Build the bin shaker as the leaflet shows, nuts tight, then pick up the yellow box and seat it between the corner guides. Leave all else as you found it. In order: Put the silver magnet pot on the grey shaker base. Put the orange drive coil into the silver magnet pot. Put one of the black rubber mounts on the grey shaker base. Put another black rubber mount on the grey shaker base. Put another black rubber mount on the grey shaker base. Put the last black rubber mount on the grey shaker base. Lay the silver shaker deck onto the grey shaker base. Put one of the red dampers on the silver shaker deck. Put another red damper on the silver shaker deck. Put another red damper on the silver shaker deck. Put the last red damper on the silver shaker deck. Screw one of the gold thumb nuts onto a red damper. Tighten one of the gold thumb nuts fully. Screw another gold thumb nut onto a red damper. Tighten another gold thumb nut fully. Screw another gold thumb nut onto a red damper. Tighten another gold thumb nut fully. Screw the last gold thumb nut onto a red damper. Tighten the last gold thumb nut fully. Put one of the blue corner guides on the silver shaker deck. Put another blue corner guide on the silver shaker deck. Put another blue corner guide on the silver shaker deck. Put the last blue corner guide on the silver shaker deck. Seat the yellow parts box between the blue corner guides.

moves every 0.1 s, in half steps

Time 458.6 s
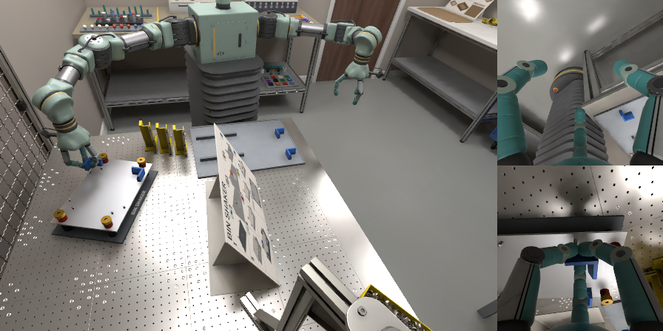C544 R370664418506600501562496578007t500489643i508500642m485508647e371596488 L618644523501600500518500402093t500555646i547473647m453473647e617601592

R493508507499510484500
R497510507500508490500
R497508507
R501508504500502498500i491503496m515487490
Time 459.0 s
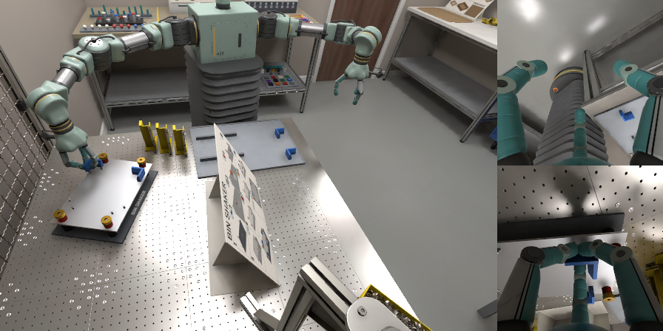C544 R369666419513599500565491575007t500489643i508500642m485508647e371598489 L618644523501600500518500402093t500555646i547473647m453473647e617601592

R501506504
R501506504
R501506504
R501510504
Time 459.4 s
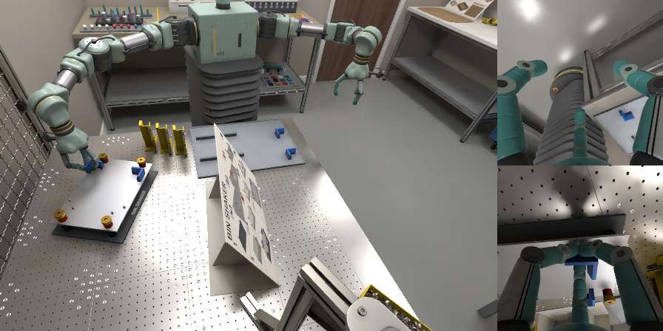C544 R369668419513599500566491575007t500489643i508501642m485508647e370599489 L618644523501600500518500402093t500555646i547473647m453473647e617601592

R501514504
hold
hold
R500500502
